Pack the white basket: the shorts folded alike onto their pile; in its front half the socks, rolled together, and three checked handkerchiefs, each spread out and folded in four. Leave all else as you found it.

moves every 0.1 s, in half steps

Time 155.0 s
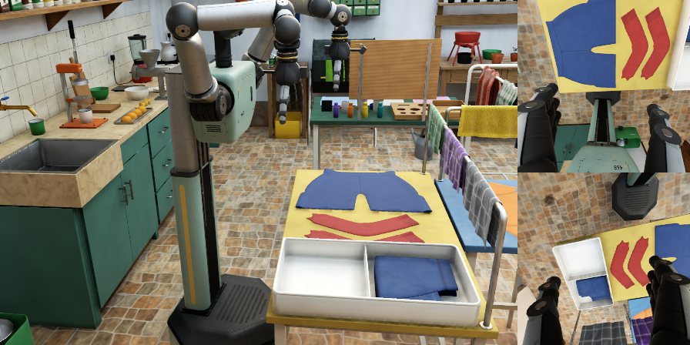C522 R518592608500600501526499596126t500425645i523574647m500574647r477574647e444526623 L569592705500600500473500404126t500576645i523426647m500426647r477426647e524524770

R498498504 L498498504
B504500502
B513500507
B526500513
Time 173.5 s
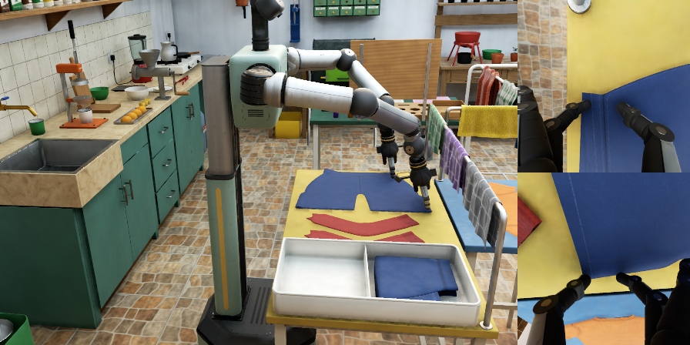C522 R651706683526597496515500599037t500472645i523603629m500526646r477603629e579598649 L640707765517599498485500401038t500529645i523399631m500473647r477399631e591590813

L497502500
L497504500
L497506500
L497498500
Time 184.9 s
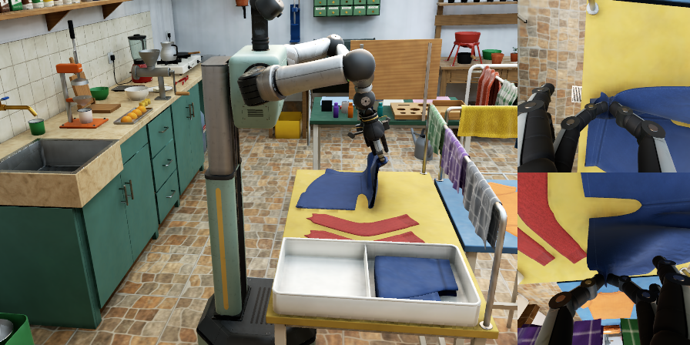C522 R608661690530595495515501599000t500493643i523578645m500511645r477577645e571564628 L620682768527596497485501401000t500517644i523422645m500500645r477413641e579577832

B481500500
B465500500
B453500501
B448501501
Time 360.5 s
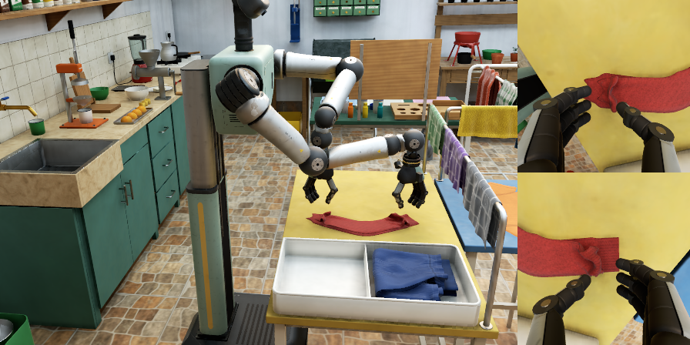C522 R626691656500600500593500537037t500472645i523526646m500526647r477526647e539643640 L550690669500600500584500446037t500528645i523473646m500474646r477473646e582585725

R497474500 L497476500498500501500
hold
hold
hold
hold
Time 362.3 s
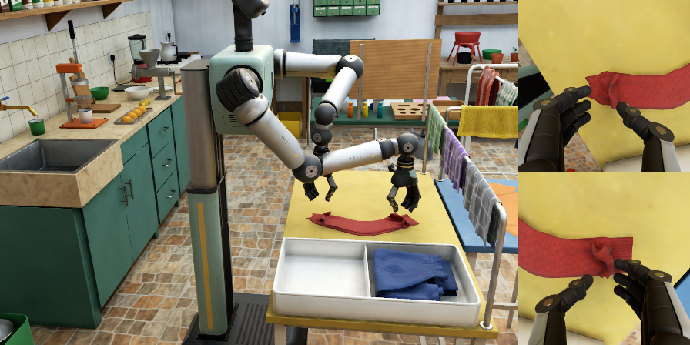C522 R620695653500600500593500538029t500475645i523524646m500522646r477522647e533649637 L550689669500600499584500446037t500528645i523473646m500474646r477473646e582583725

R488526497i500499500
R492526499t500504499i500498499m500497499r500497499
R494526499t500499500i500501500m500501500r500499500
R497528500t500503500i500499500m500499500r500499500
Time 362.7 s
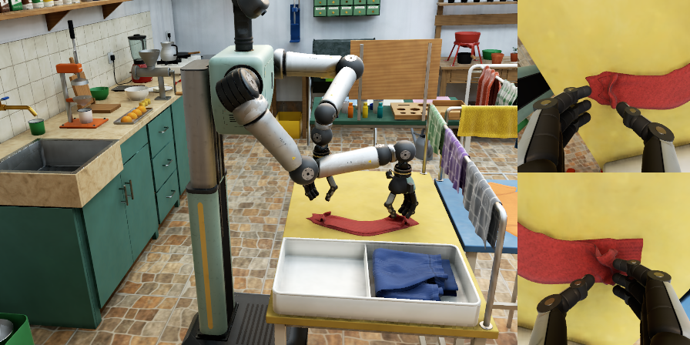C522 R618700653500600500593500538025t500477644i523522646m500520646r477520646e531650638 L550689669500600499584500446037t500528645i523473646m500474646r477473646e582583725

R498528501t500505499i500498500m500498500r500498500
R498526501t500507498i500496499m500496499r500497499
R497516500t500498500i500499500m500501500r500502500
hold
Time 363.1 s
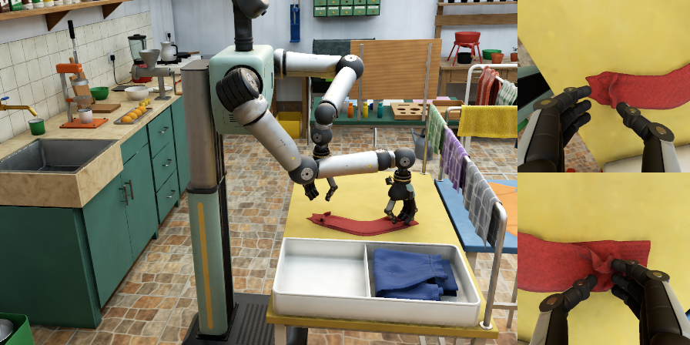C522 R618707653500600500593500538019t500482643i523520645m500518646r477518646e530651639 L550689669500600499584500446037t500528645i523473646m500474646r477473646e582583725

Rt500495502i500501501m500504501r500503501
Ri500501501
R498500501t500499501m500503501
R498502501
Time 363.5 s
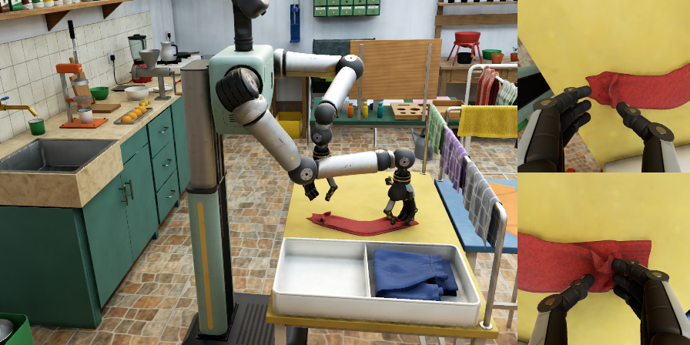C522 R618707653500600500593500538026t500477645i523521646m500520646r477521647e530651639 L550689669500600499584500446037t500528645i523473646m500474646r477473646e582583725

R498502501m500503502
R498504501
R498498501
Rm500504502
Rm500504501
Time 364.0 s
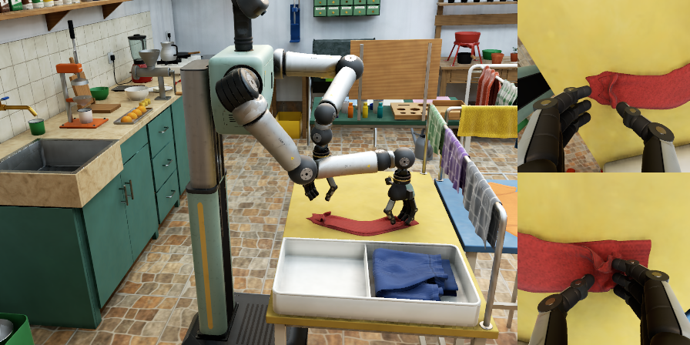C522 R618707653500600500593500538026t500477645i523521647m500520647r477521647e530651639 L550689669500600499584500446037t500528645i523473646m500474646r477473646e582583725

Rm500504501
hold
R497500500
Rt500498500i500503500m500507501r500502500
R501500502t500494500i500506500m500511500r500506500
R504500502t500491500i500509500m500516500r500509500
R505500503t500489500i500512500m500519500r500511500
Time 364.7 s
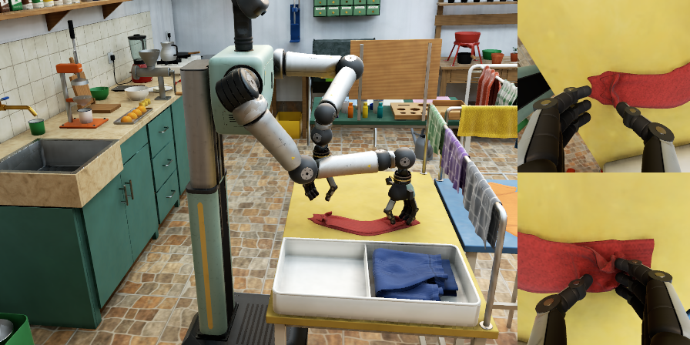C522 R619707653500600500593500538037t500473645i523526647m500527646r477526647e530650639 L550689669500600499584500446037t500528645i523473646m500474646r477473646e582583725

Rt500488500i500515500m500521499r500512500
R503498503t500487500i500518499m500520498r500512500
R503498503t500488500i500512500m500510499r500510500
R504498502t500492500i500504500m500499501
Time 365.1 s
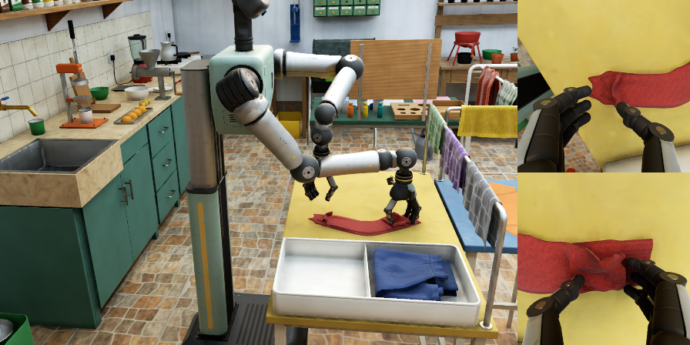C522 R620707653500600500593500538068t500462645i523541646m500548646r477538647e532649640 L550689669500600499584500446037t500528645i523473646m500474646r477473646e582583725

R504498502m500494501
R504498502i500498500m500494501
R503498503m500496500
R504496502
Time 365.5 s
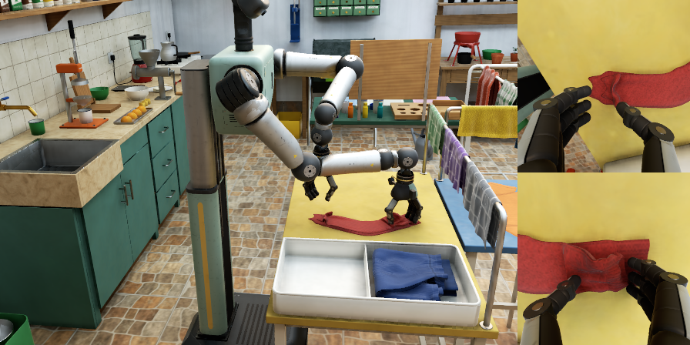C522 R621707654500600500593500538070t500456645i523543647m500544647r477542647e533648640 L550689669500600499584500446037t500528645i523473646m500474646r477473646e582583725

R504496502
R503498503
R503500503
R503498503
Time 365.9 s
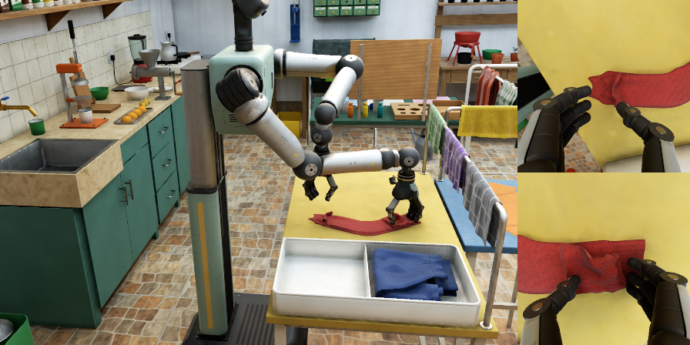C522 R622707654500600500593500538069t500456645i523543647m500543646r477542647e534647641 L550689669500600499584500446037t500528645i523473646m500474646r477473646e582583725

R503498503
hold
hold
hold
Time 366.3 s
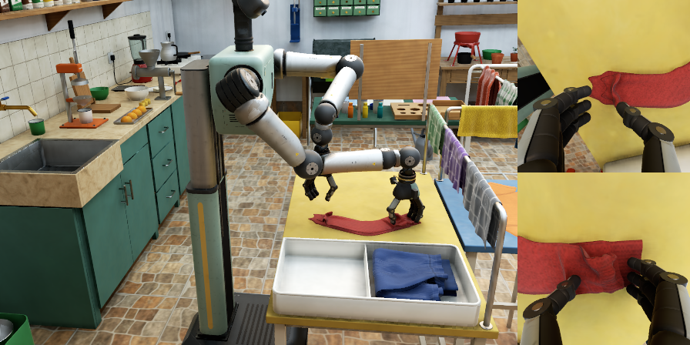C522 R623707655500600500593500538069t500456645i523543647m500543646r477542647e535647641 L550689669500600499584500446037t500528645i523473646m500474646r477473646e582583725

R497480500
R497462500
R500456500
R498458501
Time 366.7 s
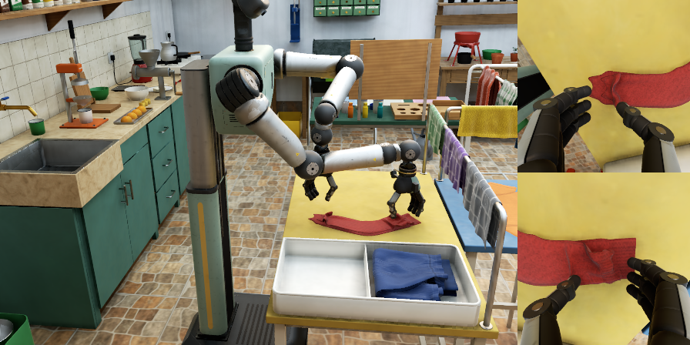C522 R623700655500600500593500538069t500456645i523543647m500543646r477542647e535647640 L550689669500600499584500446037t500528645i523473646m500474646r477473646e582583725

R497458500
R497458500
R500458500
R498462501500502500500
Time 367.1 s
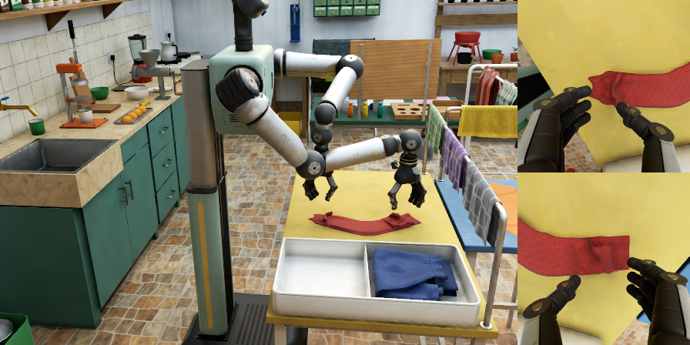C522 R623691654500600500593500538069t500456645i523543647m500543646r477542647e536646638 L550689669500600499584500446037t500528645i523473646m500474646r477473646e582583725

R497476500
R497490500
hold
hold
R492472483499504493500t500503500i500496500m500496500r500497500
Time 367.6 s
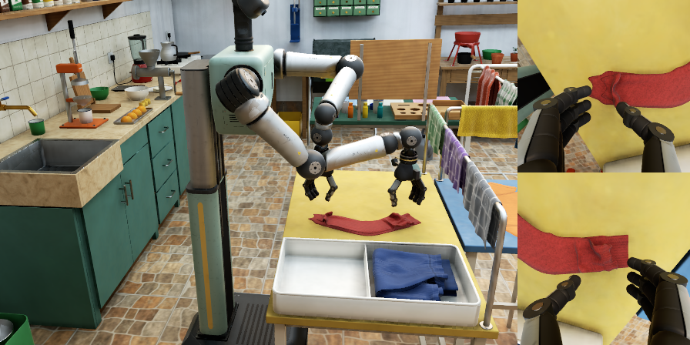C522 R623689654500600500593500537069t500456645i523543647m500543646r477542647e536646638 L550689669500600499584500446037t500528645i523473646m500474646r477473646e582583725

R484444467499510486500t500507500i500493500m500493500r500493500
R477438459499514483500t500510500i500490500m500490500r500490500
R477446459499514486500t500512500i500489500m500489500r500488500
R478454456499514483500t500502500i500499500m500499500r500499500
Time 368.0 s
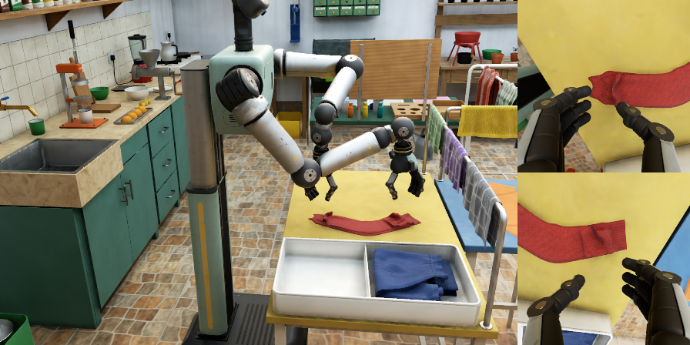C522 R620677646512599499595489528052t500464645i523534647m500534646r477533647e531650629 L549689669500600499584500446037t500528645i523473646m500474646r477473646e582583725

R479460455501514482500t500506499i500497500m500497500r500497500
R478464453502514480500t500502500i500498500m500498500r500497500
R478466453502514478500t500505500i500495500m500495500r500495500
R478468453504514476500t500502500i500499500m500499500r500499500
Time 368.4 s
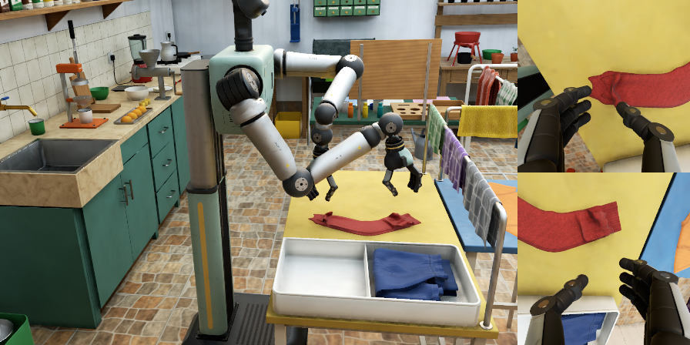C522 R616670637525597498595476519046t500468645i523531647m500531647r477530647e523655620 L550689669500600499584500446037t500528645i523473646m500474646r477473646e582583726

R477468452504516476500t500506499i500497500m500498500r500497499
R476470450502516478500t500501500i500499500m500499500r500499500e461514464
R477472449502514478500t500504500i500498500m500498500r500497500
R477474449501514476500t500499500r500499500
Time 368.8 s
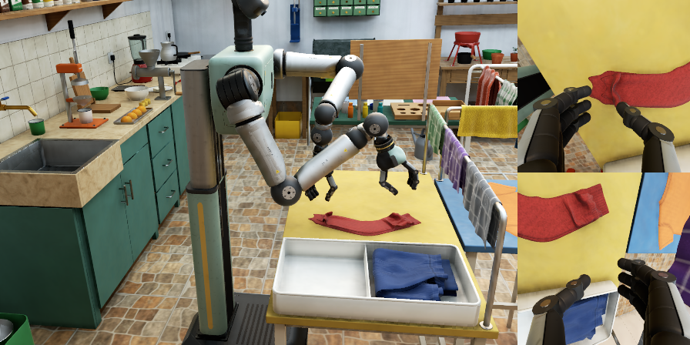C522 R611662624544590497590456506040t500471645i523529647m500529647r477528647e514659613 L550689669500600499584500446037t500528645i523473646m500474646r477473646e582583726

R476478448501516476500
R475482446502516478500r500501500
R476486448502514478500
R477490446504514476500
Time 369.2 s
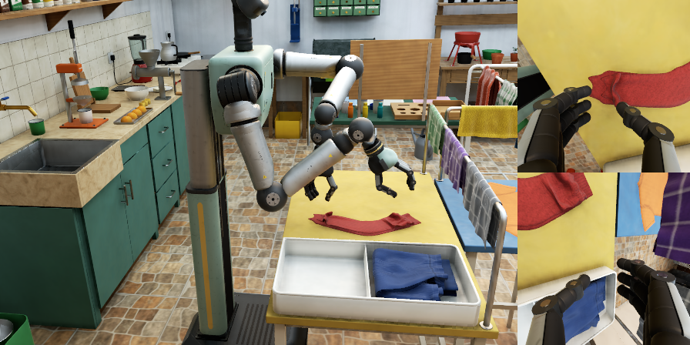C522 R607658612559581493581441495040t500470645i523528647m500528647r477527647e502663613 L550689669500600499584500446037t500528645i523473646m500474646r477473646e582583726

R479494448502514478500
R485496468500510487500
hold
hold
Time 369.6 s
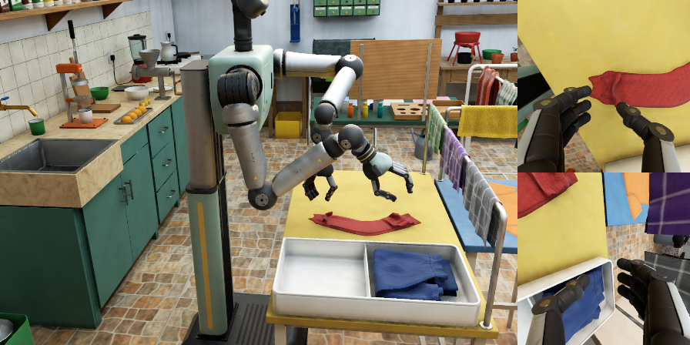C522 R604657604566574490573433488040t500470645i523528647m500528647r477528647e496665622 L550689669500600499584500446037t500528645i523473646m500474646r477473646e582583726

hold
R498498501
hold
hold
L498498504 B500500499
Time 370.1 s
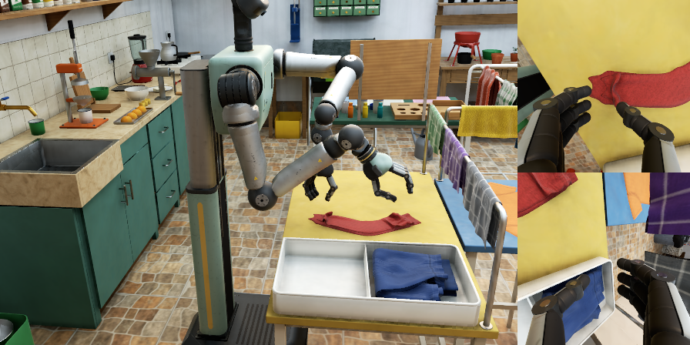C522 R604657604566574490574433488040t500470645i523528647m500528647r477528647e496665622 L550689669500600499584500446037t500528645i523473646m500474646r477473646e582583726

L501498507500498500500 B500499497
L502500509 B500499495
L500500510500498500500 B500498494
L500498513500498500500 B499498493
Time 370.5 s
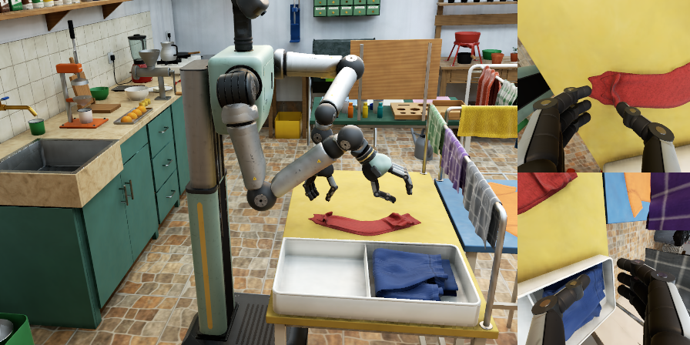C522 R603657602566574489573433487040t500470645i523528647m500528647r477528647e495665621 L550689669500600499584500446037t500528645i523473646m500474646r477473646e583583725

L503498516500496500500 B499497492
L502498519500496500500 B500497490
L503498520500496500500 B500497489
L505500522500494500500 B499497487
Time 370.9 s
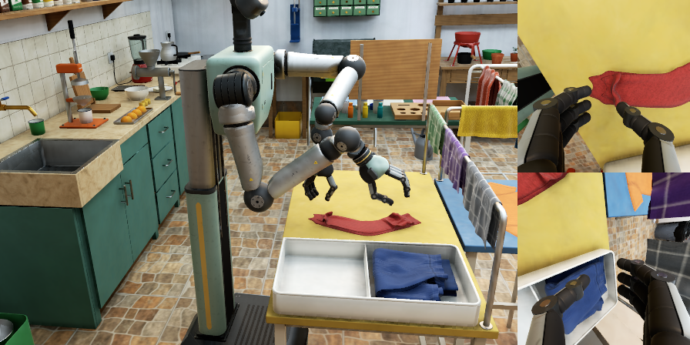C522 R599657597565574487573433485040t500470645i523528647m500528647r477528647e493665619 L550689669500600499584500446037t500528645i523473646m500474646r477473646e584583724

L504500525500494500500 B499496486
L504498527500494500500 B500496485
L507498528500494500500 B499496484
L507500531500494500500 B499495483
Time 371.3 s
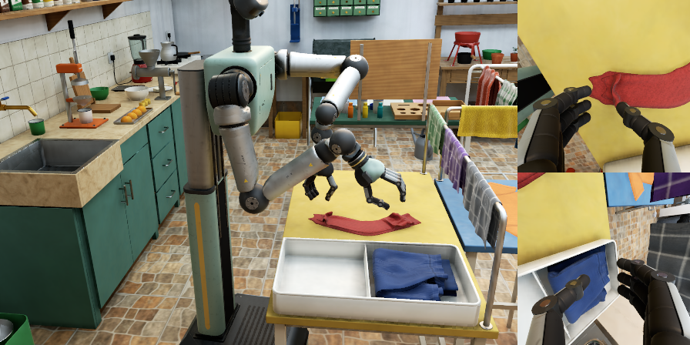C522 R594657589565574484572433482040t500470645i523528647m500528647r477528647e489665616 L550689669499600499584500446037t500528645i523473646m500474646r477473646e586583723

L507500531499492498500 B499495482
L505498532499492498500 B499495480
L506498533500492500500 B499494480
L508498535500492500500 B499494480
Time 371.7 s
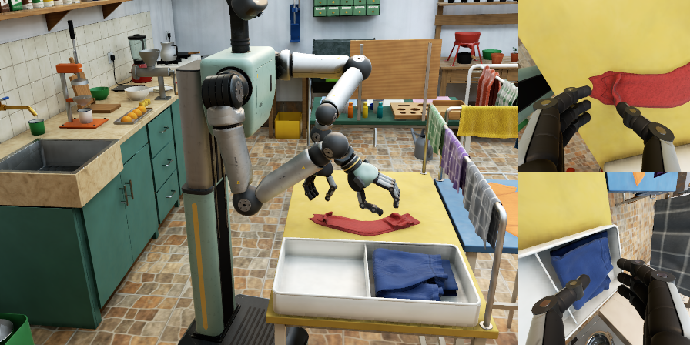C522 R587657580564574480571433478040t500470645i523528647m500528647r477528647e483665613 L549689669500600499584499446037t500528645i523473646m500474646r477473646e589583721

L508500535502492499500 B499494479
L508500539502490499500 B499494477
L510498541500490500500 B499494477
L508498539500490500500e507492541 B499494476
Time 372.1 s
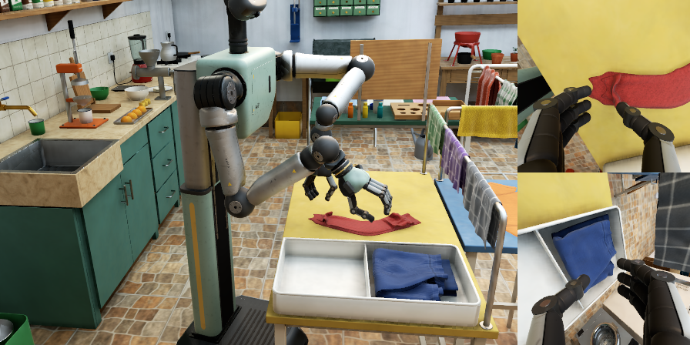C522 R580657571562574476570433473040t500470645i523528647m500528647r477528647e477665610 L550689669500600499584499446037t500528645i523473646m500474646r477473646e591583719

L508498539500490500500 B499493476
L508498539500492500500 B499493476
L508500539500492500500 B499493477
L510500541500490500500 B499494476
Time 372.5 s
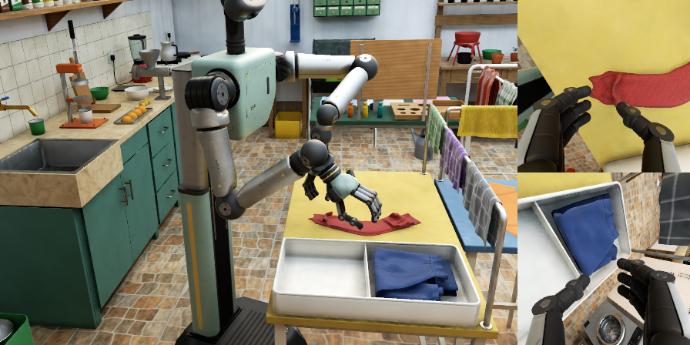C522 R568657559560574471567433468040t500470645i523528647m500528647r477528647e470665607 L550689669500600499584499446037t500528645i523473646m500474646r477473646e594582716

L510498541500490500500 B499494476
L510498541500490500500 B499493476
L510500541500490500500 B499493476
L507500538502490499500 B499493476
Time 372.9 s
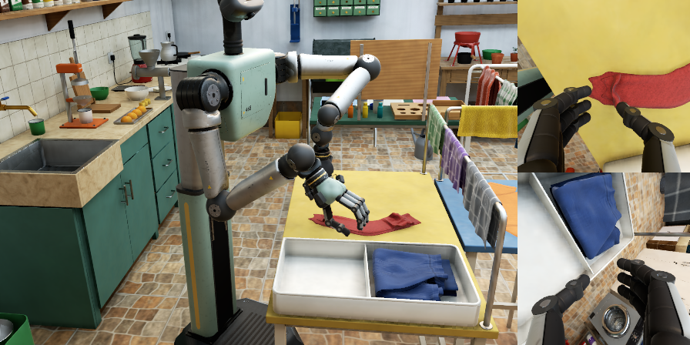C522 R557657550558574467565433463040t500470645i523528647m500528647r477528647e463665604 L550689669500600499584499446037t500528645i523473646m500474646r477473646e596582715

L507498538502490499500 B499494476
L508498539500492500500e503492546 B498494477
L508498539500492500500 B498494477
L507498538500490500500 B499494478
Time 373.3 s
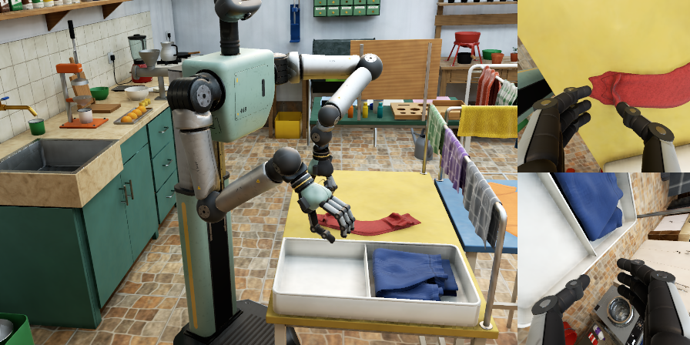C522 R546657541555574463562433458040t500470645i523528647m500528647r477528647e456665603 L550689669500600499584499446037t500528645i523473646m500474646r477473646e597581713

L508500535500490500500 B500494479
L508500532500492500500 B499494480
L508500532500494500500 B499494481
L505498532500494500500 B499495481
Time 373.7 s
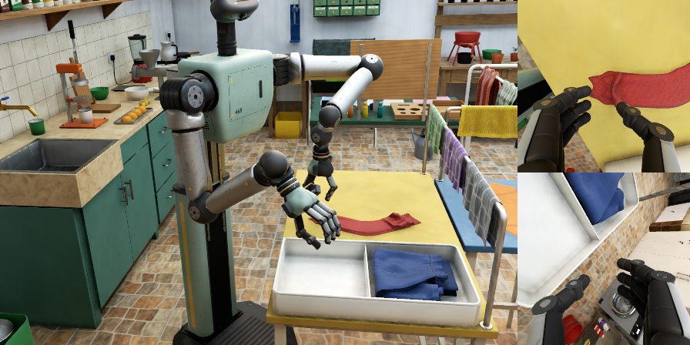C522 R535657534553575459559433454040t500470645i523528647m500528647r477528647e450665601 L550689669500600499584500446037t500528645i523473646m500474646r477473646e597581713

L504498530500492500500 B499495482
L506498526500492500500 B499496484
L507498525502494499500 B499496485
L506500523502494499500 B500496485
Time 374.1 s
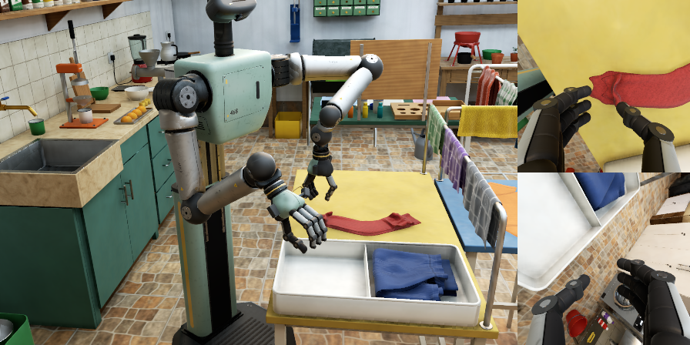C522 R526657529551574457557433452040t500470645i523528647m500528647r477528647e444665601 L550689669500600499584500446037t500528645i523473646m500474646r477473646e597581713

L503500523500494500500 B500496487
L503498520500496500500 B499496488
L504498517500496500500 B499497489
L501498517 B500498490
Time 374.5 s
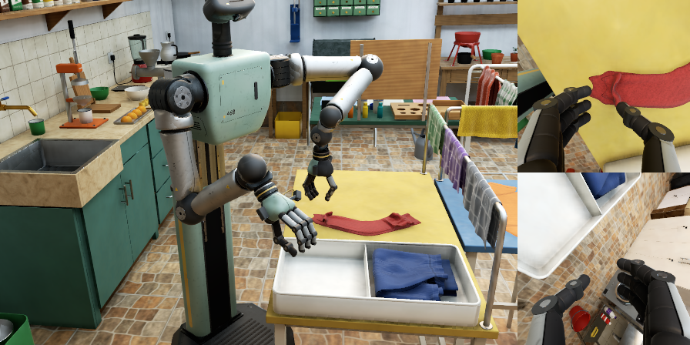C522 R520657526549574455555433449040t500470645i523528647m500528647r477528647e440665600 L549689669500600499584500446037t500528645i523473646m500474646r477473646e597581713

L501498514500498500500 B500498492
L503500510500498500500 B500498494
L501500507500498500500 B500499495
L498498507500498500500 B500499497
